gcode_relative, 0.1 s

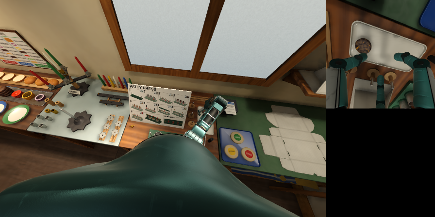R 533 -240 71, -3 3 -100, -98 20 4, 72, tips 0 -45 152, 39 22 152, -38 22 152. Base. Camera 97 11 797, 50 9 -86, 17 -99 0

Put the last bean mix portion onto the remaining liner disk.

G91 G1 X10.8 Y-6.5 Z-4.7 A-0.4 B-0.2 C-1.4 S72.8
